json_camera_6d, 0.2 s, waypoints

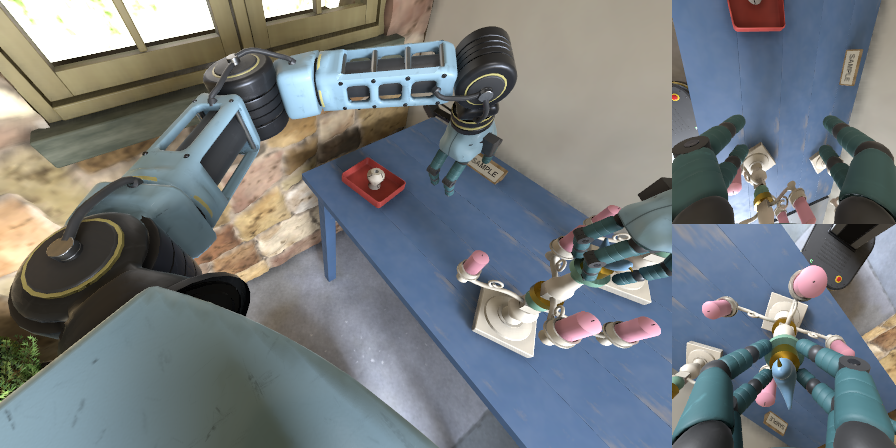R 387 59 379, 0 58 81, -99 -12 9, 24, tips 18 -20 131, 19 20 131, -19 21 131, -19 -20 131. L 247 -109 517, 30 37 88, 76 -65 2, 80, tips 18 48 131, 19 -48 131, -19 -49 131, -19 48 131. Base. Camera 1420, 0 -59 -81
{"right": {"position": [0.387, 0.059, 0.379], "rotation": [-0.151, 0.802, -0.578, -0.989, -0.121, 0.090], "gripper": 0.024, "thumb": [0.018, -0.020, 0.131], "index": [0.019, 0.020, 0.131], "middle": [-0.019, 0.021, 0.131], "ring": [-0.019, -0.020, 0.131]}, "left": {"position": [0.247, -0.109, 0.517], "rotation": [-0.582, -0.659, 0.477, 0.756, -0.655, 0.018], "gripper": 0.080, "thumb": [0.018, 0.048, 0.131], "index": [0.019, -0.048, 0.131], "middle": [-0.019, -0.049, 0.131], "ring": [-0.019, 0.048, 0.131]}, "base": [0.000, 0.000, 0.000]}

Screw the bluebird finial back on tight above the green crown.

{"right": {"position": [0.387, 0.059, 0.378], "rotation": [0.490, 0.707, -0.511, -0.872, 0.397, -0.287], "gripper": 0.024, "thumb": [0.018, -0.020, 0.131], "index": [0.019, 0.020, 0.131], "middle": [-0.019, 0.020, 0.131], "ring": [-0.019, -0.020, 0.131]}, "left": {"position": [0.247, -0.109, 0.516], "rotation": [-0.582, -0.659, 0.476, 0.756, -0.654, 0.018], "gripper": 0.081, "thumb": [0.018, 0.049, 0.131], "index": [0.019, -0.049, 0.131], "middle": [-0.019, -0.049, 0.131], "ring": [-0.019, 0.048, 0.131]}, "base": [0.000, 0.000, 0.000]}
